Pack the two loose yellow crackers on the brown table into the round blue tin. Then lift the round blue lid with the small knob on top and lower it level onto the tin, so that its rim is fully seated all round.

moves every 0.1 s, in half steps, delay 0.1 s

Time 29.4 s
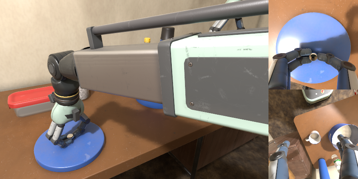C527 R588537426500600500403500475126t500425646i512574647m488574647e598481403 L454599355491599507565500576012t500517629i512488630m488489630e478532335

Lt500496498i500503499
hold
L500494500
L504474502
L509448511500502500500
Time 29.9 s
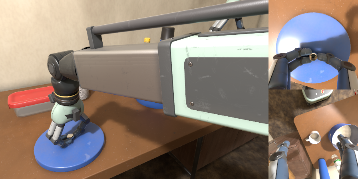C527 R588537426500600500403500475126t500425646i512574647m488574647e598481403 L454599355491599507565500576012t500517629i512488630m488489630e478532335

L529424529500508500500
L550410551499512498500
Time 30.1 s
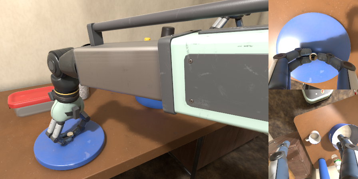C527 R588537426500600500403500475126t500425646i512574647m488574647e598481403 L455596356491599507565500576012t500517629i512488630m488489630e479530336

L570412571499518498500t500495498i500504498
L584422586499520498500t500495497m500505497
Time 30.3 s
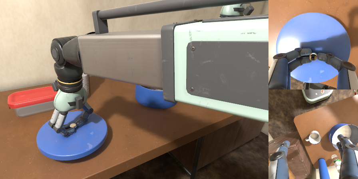C527 R588537426500600500403500475126t500425646i512574647m488574647e598481403 L458589359491599507568500574012t500517629i512488630m488489630e481524338

L592436593500522500500t500494497i500505497
L596446597500524500500
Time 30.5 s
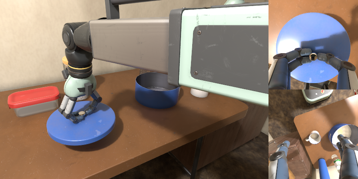C527 R588537426500600500403500475126t500425646i512574647m488574647e598481403 L464582366492599508571500570012t500517629i512488630m488489630e486519343

L598454599500524500500t500493497i500506498m500506498
L599460600499524498500
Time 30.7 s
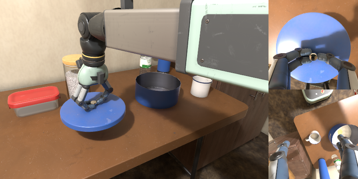C527 R588537426500600500403500475126t500425646i512574647m488574647e598481403 L472578373492599508576501565011t500517629i512488630m488490630e493515350

L600464602500524500500
L601468604502526499500
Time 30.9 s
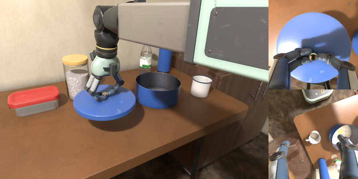C527 R588537426500600500403500475126t500425646i512574647m488574647e598481403 L480574382493599508580501560011t500517629i512488630m488490630e499512356

L601472604502526499500
L603476603502526499500
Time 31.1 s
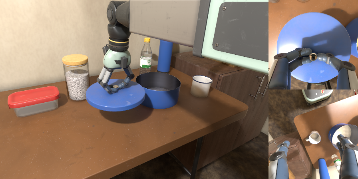C527 R588537426500600500403500475126t500425646i512574647m488574647e598481403 L486573388493599508583501556011t500517630i512488630m488490631e505510363

L603480603500524500500
L604484604500524500500
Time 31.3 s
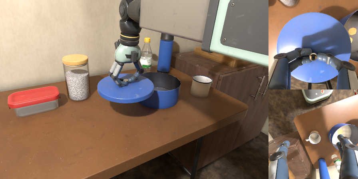C527 R588537426500600500403500475126t500425646i512574647m488574647e598481403 L496570398494599509588501548011t500517630i512488630m488490631e511508371

L602486605502526499500
L602490605502526499500
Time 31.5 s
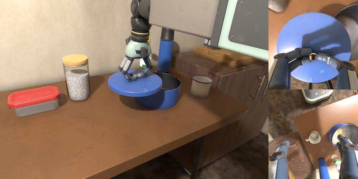C527 R588537426500600500403500475126t500425646i512574647m488574647e598481403 L505569407495599509591501542011t500517630i512488630m488490631e518507378

L600496602502526499500
L595504595502524499500
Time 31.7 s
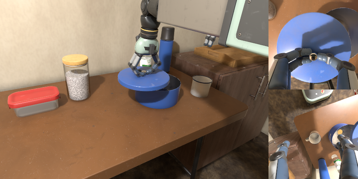C527 R588537426500600500403500475126t500425646i512574647m488574647e598481403 L513568415496599510594501535011t500517630i512488630m488490631e524507386

L580514579502520499500
L560524559502514499500
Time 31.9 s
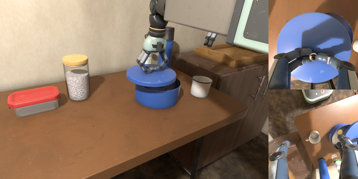C527 R588537426500600500403500475126t500425646i512574647m488574647e598481403 L521568424496599510596501528011t500517630i512488630m488490631e530507393

L536530536
L517532515500504500500
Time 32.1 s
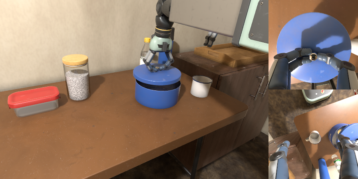C527 R588537426500600500403500475126t500425646i512574647m488574647e598481403 L527570429497599511597500524011t500517630i512489630m488490631e535509399

L506522506
L502510499
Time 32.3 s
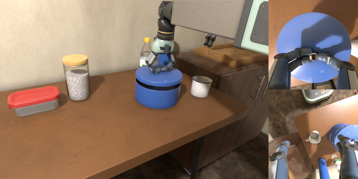C527 R588537426500600500403500475126t500425646i512574647m488574647e598481403 L528572431497599511597500523011t500517630i512489630m488490631e536511401

hold
hold
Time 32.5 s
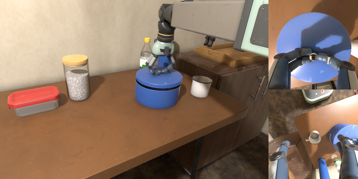C527 R588537426500600500403500475126t500425646i512574647m488574647e598481403 L529574432497599510598501522011t500517630i512488631m488490631e536512401

L499498498
hold
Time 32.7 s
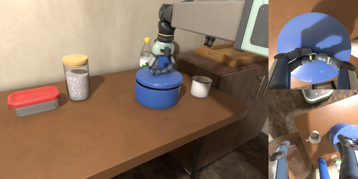C527 R588537426500600500403500475126t500425646i512574647m488574647e598481403 L529575431497599511598500522011t500517630i512488631m488490631e536512401

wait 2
L499502498501500502500
L499506498501500504500
L499512498
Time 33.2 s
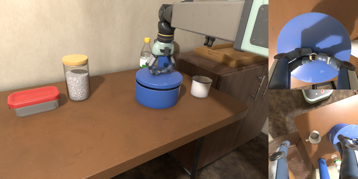C527 R588537426500600500403500475126t500425646i512574647m488574647e598481403 L529575431497599511598501522011t500517630i512488631m488490631e536513401

L499512498499500506500
L499514498499500503500
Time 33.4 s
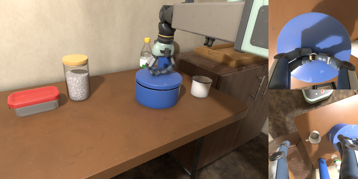C527 R588537426500600500403500475126t500425646i512574647m488574647e598481403 L529575431496599511598502522011t500517630i512488631m488490631e537513400

L502512499
L502512499
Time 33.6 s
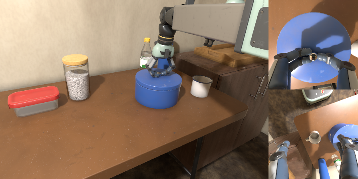C527 R588537426500600500403500475126t500425646i512574647m488574647e598481403 L529577431494599510598503522011t500517630i512488631m488490631e537515400

L500512500
L499512498
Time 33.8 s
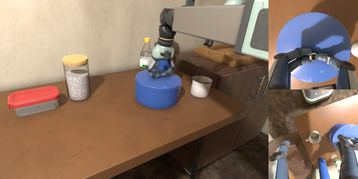C527 R588537426500600500403500475126t500425646i512574647m488574647e598481403 L529578431494599510598503522011t500517630i512489630m488490631e538516400

L499512498
L499512498
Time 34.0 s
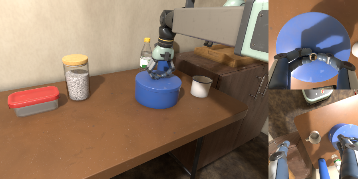C527 R588537426500600500403500475126t500425646i512574647m488574647e598481403 L529579431494599511598503522011t500517630i512489630m488490631e538517400

L500514500
L500514500
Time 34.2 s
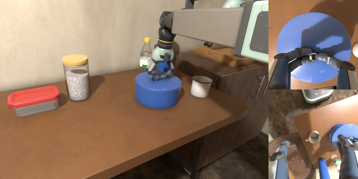C527 R588537426500600500403500475126t500425646i512574647m488574647e598481403 L529581431494599511598503522011t500517630i512488631m488490631e537518400

L502518499
L502518499
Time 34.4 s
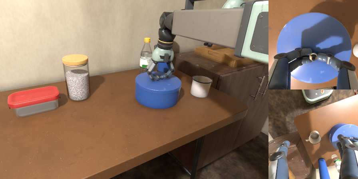C527 R588537426500600500403500475126t500425646i512574647m488574647e598481403 L528581431494599511598503522010t500517629i512489630m488490630e537518401

L500498500t500494498i500506496
hold
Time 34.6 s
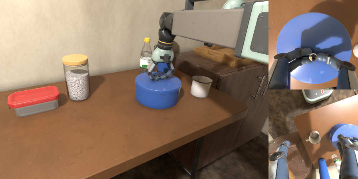C527 R588537426500600500403500475126t500425646i512574647m488574647e598481403 L529581431494599511598503522010t500517629i512489630m488490629e537518401

hold
hold
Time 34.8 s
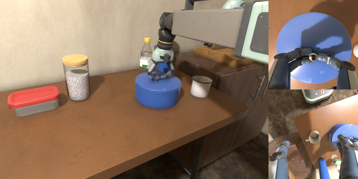C527 R588537426500600500403500475126t500425646i512574647m488574647e598481403 L529581431494599510598503522010t500517629i512489630m488490630e537518401

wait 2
Lt500497499i500503498m500503499
Lt500500499i500501500m500501500
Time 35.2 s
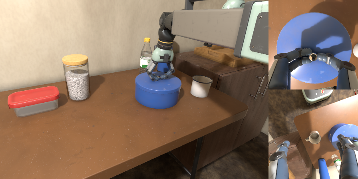C527 R588537426500600500403500475126t500425646i512574647m488574647e598481403 L528581431494599510598503522012t500518629i512488631m488490630e537518401

Lt500502500i500498500m500498500
Lt500504500i500496500m500496500
Lt500509501i500489499m500488500
Lt500510501i500488499m500486500
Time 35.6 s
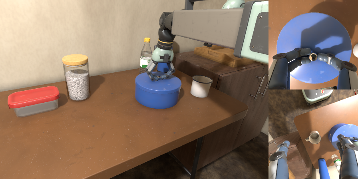C527 R588537426500600500403500475126t500425646i512574647m488574647e598481403 L529581431494599511598503522015t500519629i512486631m488488630e537518401

Lt500509502i500492500m500486501
L501500497t500507502m500495500
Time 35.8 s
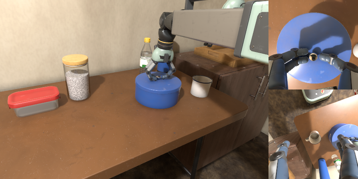C527 R588537426500600500403500475126t500425646i512574647m488574647e598481403 L529581431494599511598503522029t500525629i512478630m488479630e537518401

Li500500501m500500501
Lm500503500
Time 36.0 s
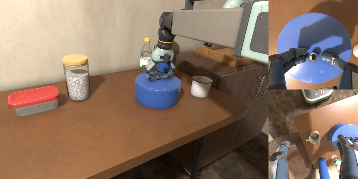C527 R588537426500600500403500475126t500425646i512574647m488574647e598481403 L528581431494599511598503522034t500527629i512477630m488475630e537518401

L502488499t500502501i500501500
L500464500t500496500m500501500
L492434491t500492498i500503498m500501499
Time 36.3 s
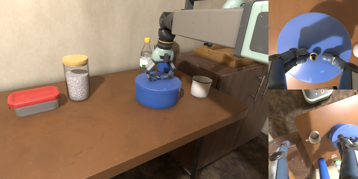C527 R588537426500600500403500475126t500425646i512574647m488574647e598481403 L529581431494599511598503522035t500529630i512477631m488477630e537518400

L476406478t500490497i500504498m500503499
L457398459t500500499i500500501m500500501
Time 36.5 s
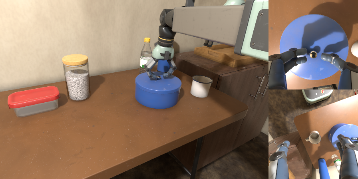C527 R588537426500600499403500475126t500425646i512574647m488574647e598481403 L528577431494599511598503522031t500526630i512478630m488477630e537514400

L439402442t500501501i500498501m500500501
L433414437m500499501
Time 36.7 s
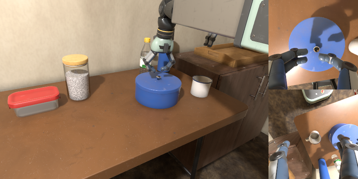C527 R588537426500600500403500475126t500425646i512574647m488574647e598481403 L526568429494599511598503522025t500521628i512480629m488479630e535507398

L434422438
L451438453
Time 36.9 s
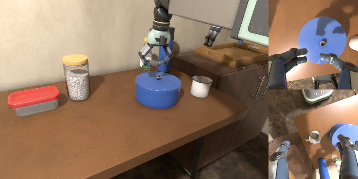C527 R588537426500600500403500475126t500425646i512574647m488574647e598481403 L520561423494599511597503522029t500524629i512478630m488478631e531501393

hold
hold
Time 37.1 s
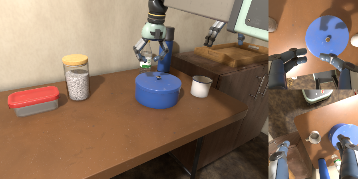C527 R588537426500600500403500475126t500425646i512574647m488574647e598481403 L515556419495599511598503522029t500524629i512477630m488478631e527496389

hold
L499498498
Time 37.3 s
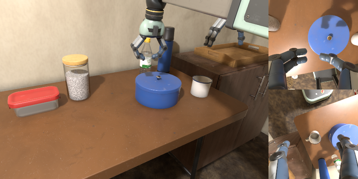C527 R588537426500600500403500475126t500425646i512574647m488574647e598481403 L514554418495599511598503522029t500524629i512477630m488478631e525495387

hold
hold
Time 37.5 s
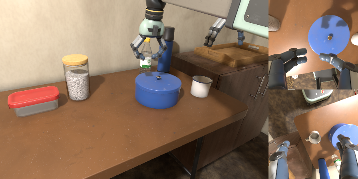C527 R588537426500600500403500475126t500425646i512574647m488574647e598481403 L514554418494599511598503522029t500524629i512477630m488478631e525495387

hold
hold
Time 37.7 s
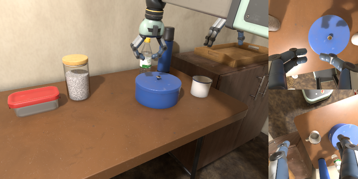C527 R588537426500600500403500475126t500425646i512574647m488574647e598481403 L514554417494599511598503522029t500524629i512477630m488478631e525495387

hold
hold
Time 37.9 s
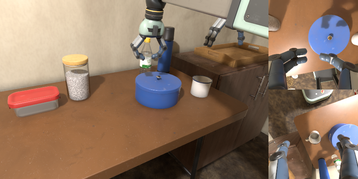C527 R588537426500600500403500475126t500425646i512574647m488574647e598481403 L514554417494599511598503522029t500524629i512477630m488478631e525495387

hold
hold
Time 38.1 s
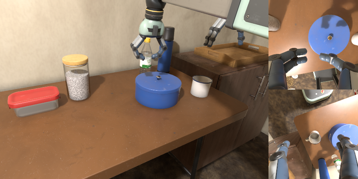C527 R588537426500600500403500475126t500425646i512574647m488574647e598481403 L514554417494599511598503522029t500524629i512477630m488478631e525495387

done
